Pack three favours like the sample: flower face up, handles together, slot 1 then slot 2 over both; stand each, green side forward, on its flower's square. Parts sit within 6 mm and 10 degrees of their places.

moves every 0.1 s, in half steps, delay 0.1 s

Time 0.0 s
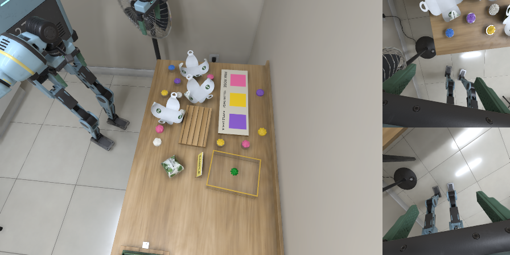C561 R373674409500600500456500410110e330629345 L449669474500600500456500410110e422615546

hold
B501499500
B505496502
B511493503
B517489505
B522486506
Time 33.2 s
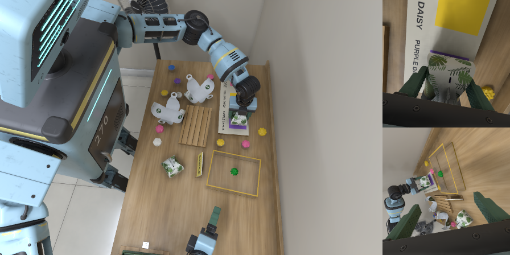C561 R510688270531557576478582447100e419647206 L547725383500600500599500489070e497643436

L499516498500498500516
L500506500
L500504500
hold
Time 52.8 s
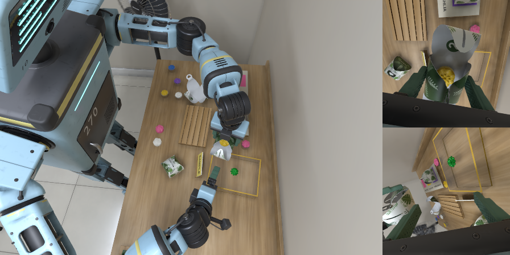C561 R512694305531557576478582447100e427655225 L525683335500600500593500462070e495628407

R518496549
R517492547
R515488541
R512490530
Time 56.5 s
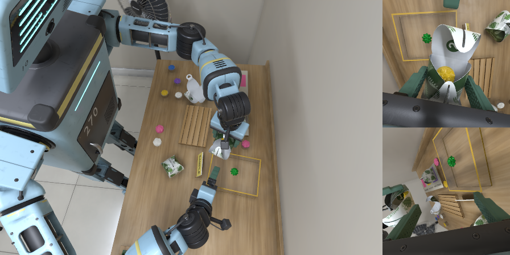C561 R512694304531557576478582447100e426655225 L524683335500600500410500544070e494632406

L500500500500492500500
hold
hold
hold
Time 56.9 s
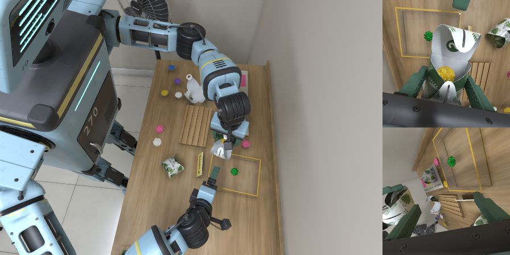C561 R512694304531557576478582447100e426655225 L524683335500600500408500538070e494633406

hold
hold
hold
R502500512
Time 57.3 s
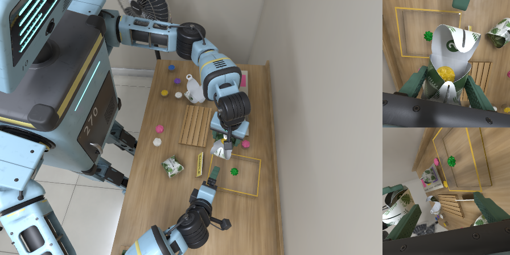C561 R512694304531557576478582447100e426655225 L524683335500600500408500538070e494633406

R506498525
R511496541500498500500
R516494550e534498521
R518492549
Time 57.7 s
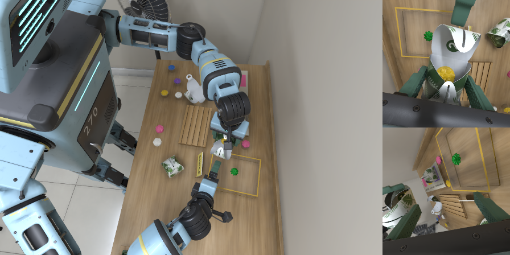C561 R513693310530557576479582447100e429656227 L524683335500600500408500538070e494633406

R517488541
R512492530
R507494523
R505496515
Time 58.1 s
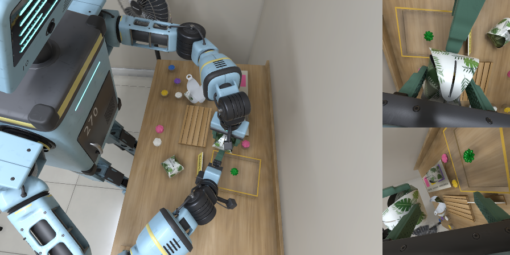C561 R516691318530557576479582447100e436655231 L525683335500600500408500538070e494633406

R504498513
R503500510
hold
R501500502
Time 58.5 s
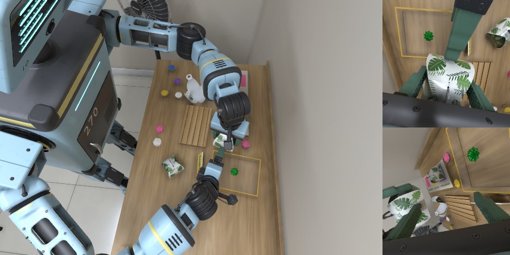C561 R517691321530557576479582447100e438655233 L525683335500600500408500538070e494633406

hold
hold
hold
R496500489
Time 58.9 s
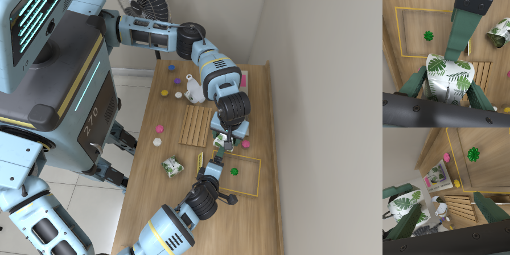C561 R517691321531557576479582447100e438655233 L525683335500600500408500538070e494633406

R489498472 L500500500
R480496445 L504504513500498500500
R472494425 L510510532500496500500
R467496416 L519518559500492500500
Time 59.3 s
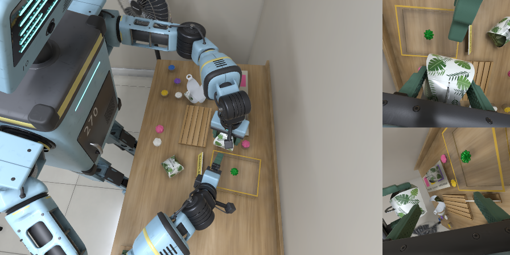C561 R514690312531557576479582447100e434655229 L525684337500600500407500538070e494633407

R466494414 L526524580500490500500
R466494412 L531528591500490500500
R466494412500500500500 L532528593500490500500
R466494414e446474469 L530528593500488500500
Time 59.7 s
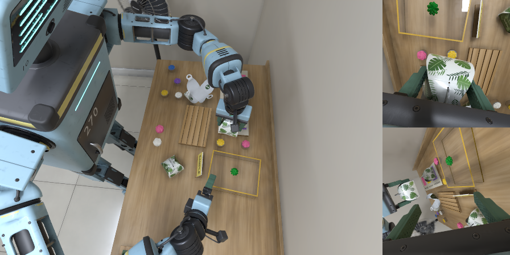C561 R507689293531557576479582447100e421652220 L531689355500600500405500531070e494636420

R468494420 L530528593500488500500
R479494440 L530528593500490500500
R486500463 L530530595500490500500
R495500483500502500500 L532528595500488500500
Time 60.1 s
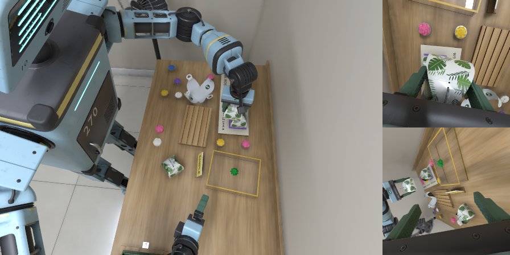C561 R501688278531557576479582447100e410647215 L537695375500600500403500523070e491638435

R498500494 L530530593500488500500
L529530591500490500500
L530532587500490500500
L526540576500492500500
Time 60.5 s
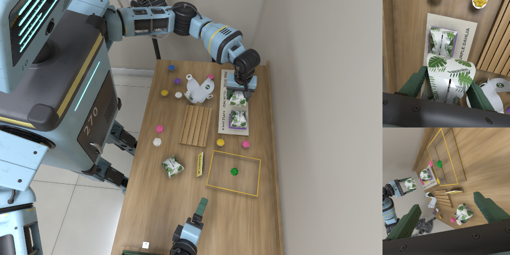C561 R500688277532557576478582447100e409647214 L544702395500600500401500515070e487640446

L519550561502494499500
L514562544502496499500
L511566528500498500500
L505554515
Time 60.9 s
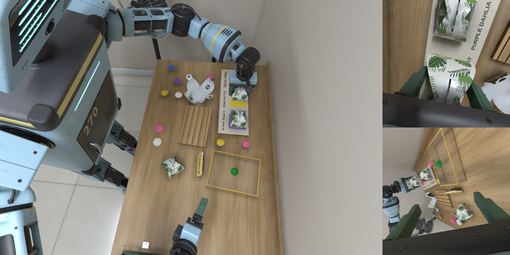C561 R500688277532557576478582447100e409647214 L548714408500600500401500511070e485644449

L502536508
L501518504
L500506500
hold
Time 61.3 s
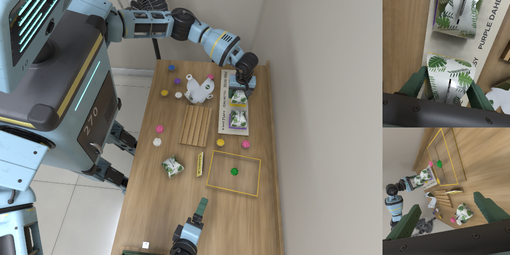C561 R500688277532557576478582447100e409647214 L549721409500600500401500511070e484648448

hold
L504510505
L506520511
L506530513
L506534511
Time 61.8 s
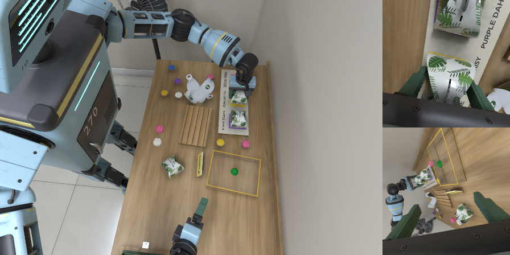C561 R500688277532557576478582447100e409647214 L549723410500600500401500511070e484649447

L504528507
L501516504500498500516
L500506500
hold
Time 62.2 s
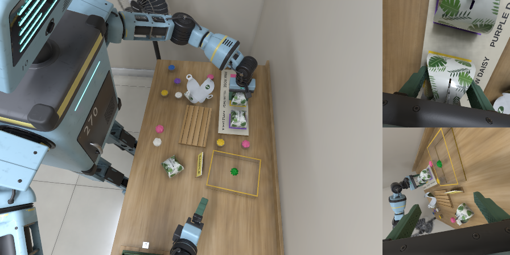C561 R500688277532557576478582447100e409647214 L550728412500600500401500510074e484651445

hold
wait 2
L500500500500500500482
hold
hold
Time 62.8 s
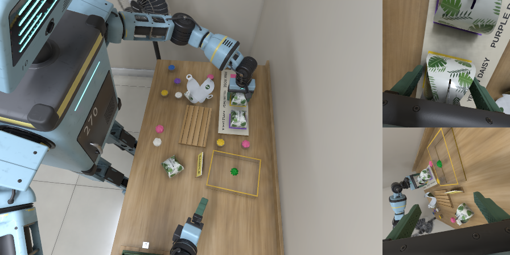C561 R500688277532557576478582447100e409647214 L550729412500600500400500510079e484651445

hold
L500498500
L500492500
L503490501
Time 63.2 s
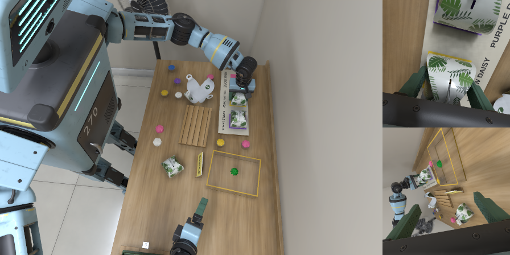C561 R500688277532557576478582447100e409647214 L550729412500600500400500510070e484651445

L505496503
L505502503
L503506501
L500506500500500500516
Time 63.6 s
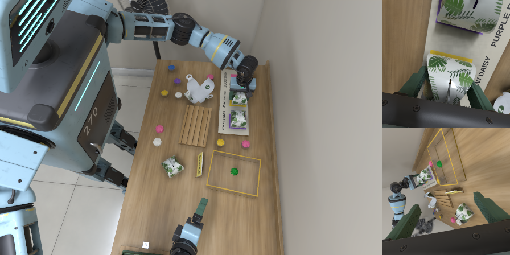C561 R500688277532557576478582447100e409647214 L551728412500600500400500510070e485651445

hold
L500500500
hold
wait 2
L500482500
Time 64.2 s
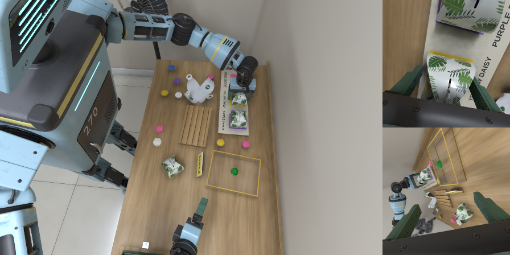C561 R500688277532557576478582447100e409647214 L551728412500600500400500510086e485651445

L500460500500502500500e502474518
L493436498499506498500e501464529
L481424493500512500497
L462432487500524500500
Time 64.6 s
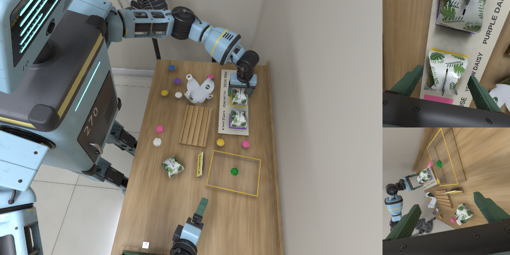C561 R500688277532557576478582447100e409647214 L550718412501600500401501513086e485647448

L440456477500538500497
L423476468500552500500
L408488462501562502500
L401498460501566502500
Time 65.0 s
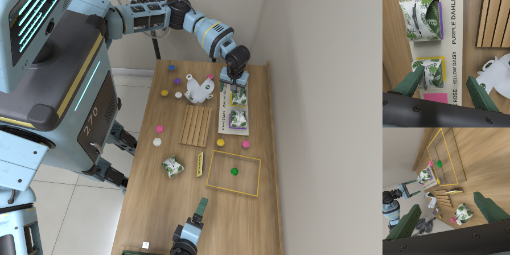C561 R500688277532557576478582447100e409647214 L536709406501600500410501543081e481642458

L399500459500566500495
L399500459500566500500
L399498459501566502497
L399498459501568502500e497498505
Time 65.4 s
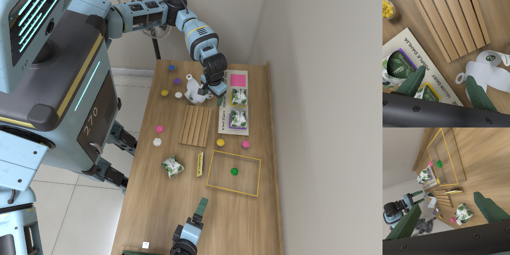C561 R500688277532557576478582447100e409647214 L514709397501600500442501581073e477642464

L401498458500566500497e502498499
L401498460500566500500e504502492
L401498458500566500497e510508484
L401498458500566500500e514510477
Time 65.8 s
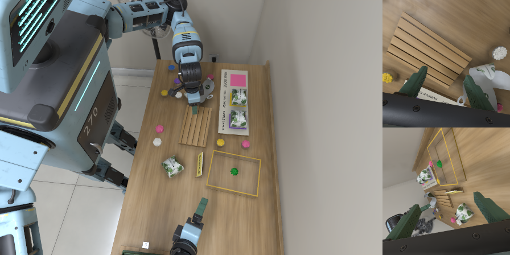C561 R500688277532557576478582447100e409647214 L492708389501600500489500599067e477642464

L401500458501566502500e519514467
L401496458501566502500e522514457
L403500460501564502495e525518448
L411510463500558500500
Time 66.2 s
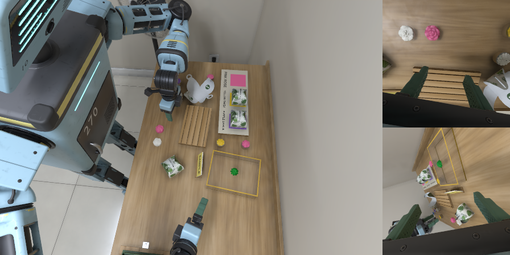C561 R500688277532557576478582447100e409647214 L470708379500600500538500592062e481645457

L425524467500546500497
L442544476500532500500
L461558483500518500500
L478554490
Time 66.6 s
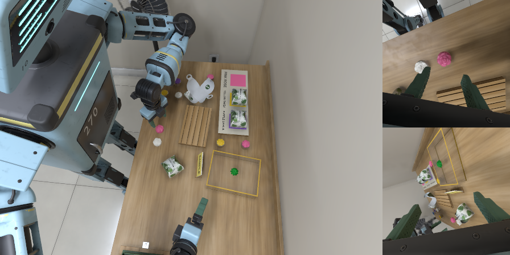C561 R500688277532557576478582447100e409647214 L455715373500600500565500576059e484652445

L491538497
L497520499
hold
hold
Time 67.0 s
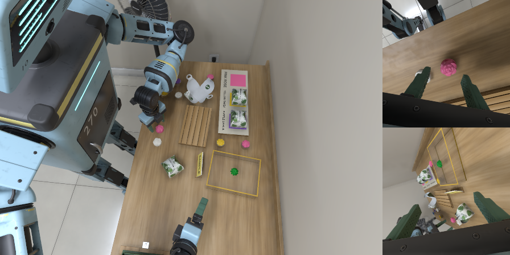C561 R500688277532557576478582447100e409647214 L453722372501600500566500575059e482658443

hold
L504520505
L507540508e493506511
L504548507
L503544501
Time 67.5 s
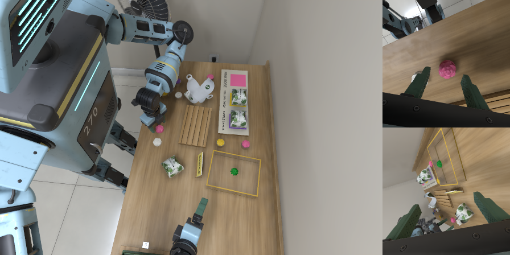C561 R500688277532557576478582447100e409647214 L454726373500600500566500575059e481658444

L499532498
L500518500
L500508500
hold
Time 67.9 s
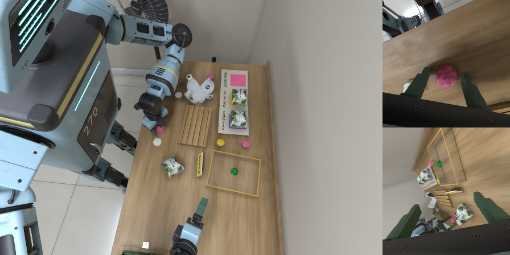C561 R500688277532557576478582447100e409647214 L454733374500600500566500575059e480661444

hold
L500498500500500500477
hold
hold
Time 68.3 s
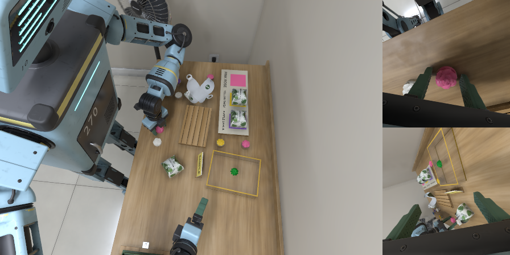C561 R500688277532557576478582447100e409647214 L454733374500600500566500575045e480661444

hold
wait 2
L500484500
L500462500
L501432502
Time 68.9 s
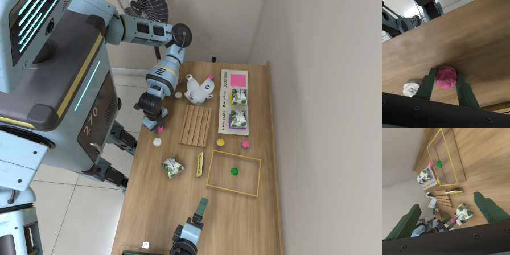C561 R500688277532557576478582447100e409647214 L454732374500600500566500575037e480661444

L504414505500498500500e519456507
L514418519500488500500e514450523
L527434531501478502500
L543458549501464502500
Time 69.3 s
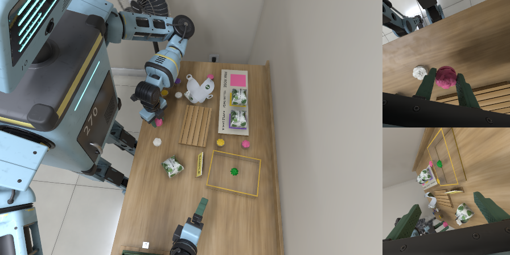C561 R500688277532557576478582447100e409647214 L455716375501600500563500578037e483652447

L559476565500452500500
L568490575500444500500
L571494578500440500500
L571496578500440500500
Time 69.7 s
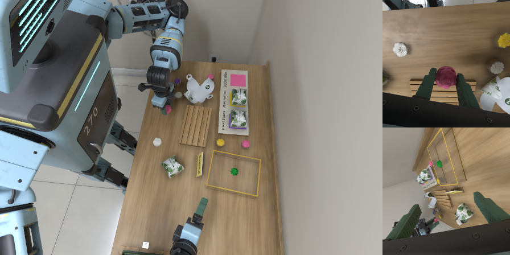C561 R500688277532557576478582447100e409647214 L467709388500600500533500594037e476645464

L571496578500440500500e449464563
L571498578500440500500
L573496577500440500500
L572496580500440500500
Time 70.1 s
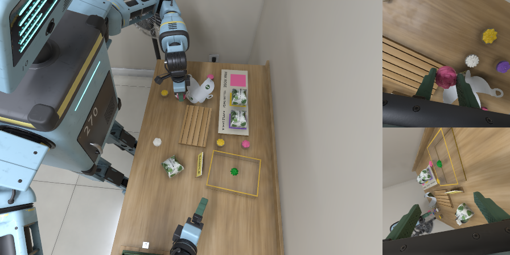C561 R500688277532557576478582447100e409647214 L483708405500600499488500599037e464638479

L571498578500442500500
L561508567500446500500
L550518551500454500500
L529516531502474499500
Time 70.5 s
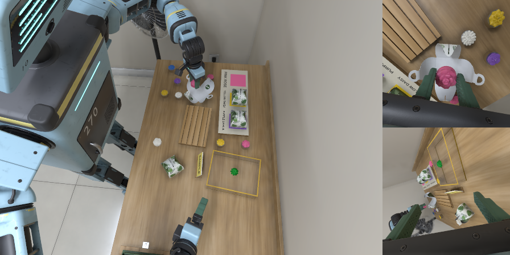C561 R500688277532557576478582447100e409647214 L498709421500600499447501585037e457635484

hold
hold
hold
L500500500500500500500
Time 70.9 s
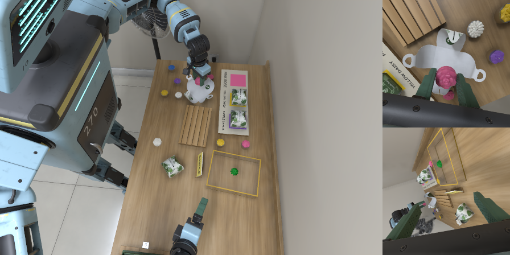C561 R500688277532557576478582447100e409647214 L501711425500600500438500578037e457635485

L500500500
L500506500
L500516500
L502534499
L503554501500498500500
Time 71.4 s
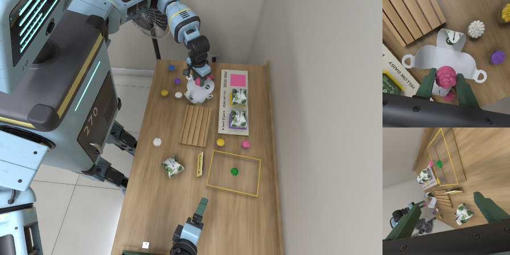C561 R500688277532557576478582447100e409647214 L501712425500600500438500578037e457635485

L504566501e513518488
L502566499
L502556499
L500546500
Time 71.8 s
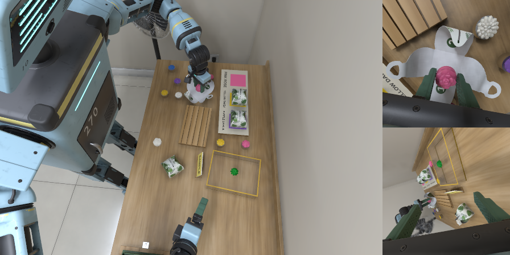C561 R500688277532557576478582447100e409647214 L502725426500600500437500578037e459640482

L500532500
L500520500
L500510500500500500506
hold
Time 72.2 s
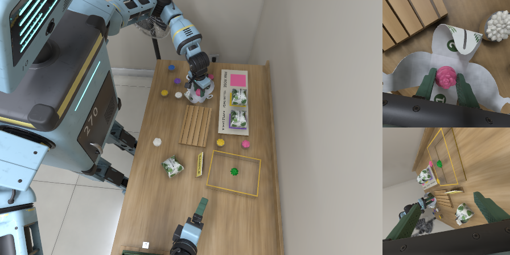C561 R500688277532557576478582447100e409647214 L502733426500600500437500578037e460643480

L500500500
hold
L500490500500500500504
L500476500
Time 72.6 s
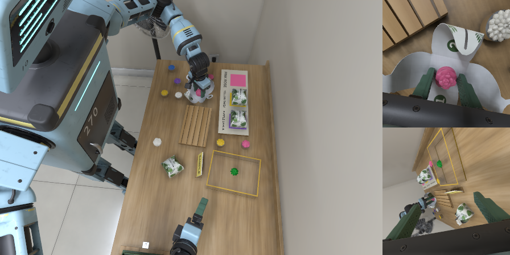C561 R500688277532557576478582447100e409647214 L502733426500600500437500578047e460643480

L502454499500500500513
L505432496503500501500
L508426487506500504520
L516434478509500508500
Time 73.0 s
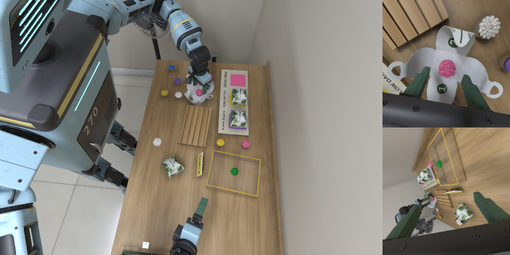C561 R500688277532557576478582447100e409647214 L503722425500600501437499578067e459640482

L524452469509500510527e544490467
L528470464512500511500
L523486467511500509516
L517498476508500506500
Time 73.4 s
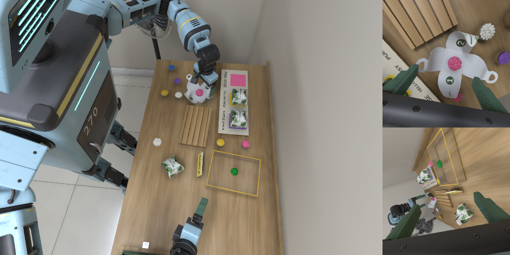C561 R500688277532557576478582447100e409647214 L508712418492599509437488577108e468638475

L510500486505500503500
hold
hold
hold
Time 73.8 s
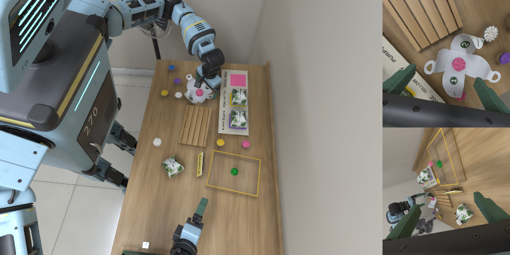C561 R500688277532557576478582447100e409647214 L510712415491599512438485577110e472639470

hold
L500510500
L501520502
L499532504
L496536506
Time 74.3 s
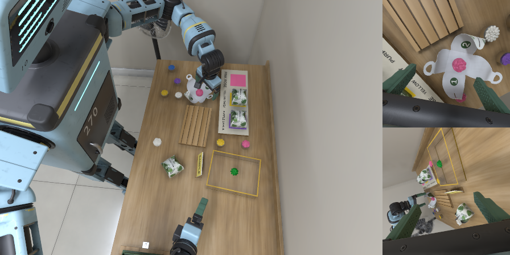C561 R500688277532557576478582447100e409647214 L510714416491599512438485577110e472640470

L486524515
L478508528501500502500
L467492542
L461482548503500503500
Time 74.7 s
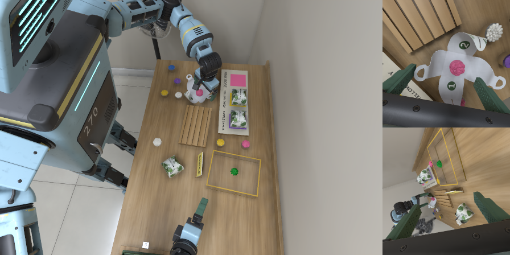C561 R500688277532557576478582447100e409647214 L507719419490599512438484577110e470641472

L458484551
L460492551500500500500
L464504545494500496500
L471512534486500490500
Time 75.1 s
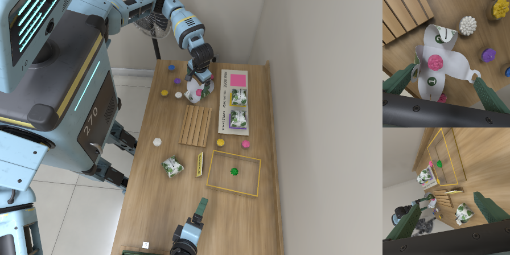C561 R500688277532557576478582447100e409647214 L498716430489599513438483576110e461637481

L483520520477500482500
L496522506474500479500
L509516489482500485500
L519510475
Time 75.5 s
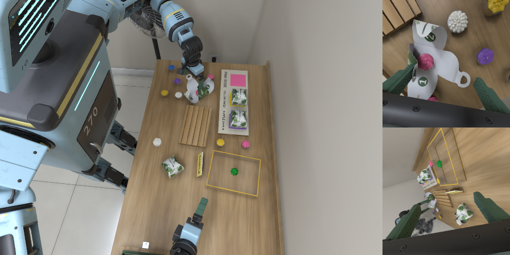C561 R500688277532557576478582447100e409647214 L494720435501600499437502578110e448634490

L528508468501500502500
L530510467506500504493
L524520469506500504500
L517530476505500503482e539518471
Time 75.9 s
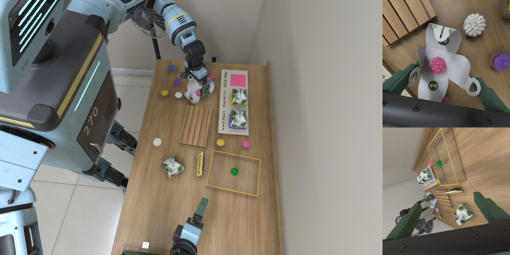C561 R500688277532557576478582447100e409647214 L499722429502600498437503578103e454637486

L511538488503500503500
L507536496501500502489
L500530500
L500518500499500498489
